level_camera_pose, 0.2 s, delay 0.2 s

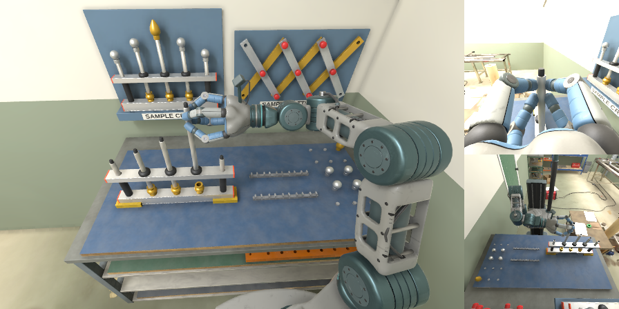R -111 306 470, -100 7 5, 9 71 70, 21, tips 0 -20 155, 19 0 156, 0 20 156, -20 0 156. Base. Head -4 43. Camera 683, 0 68 73, 100 0 0
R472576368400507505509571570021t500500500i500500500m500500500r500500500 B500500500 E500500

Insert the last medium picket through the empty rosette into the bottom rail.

R472579368400507505509571570006t500523487i464502476m499462472r534502477
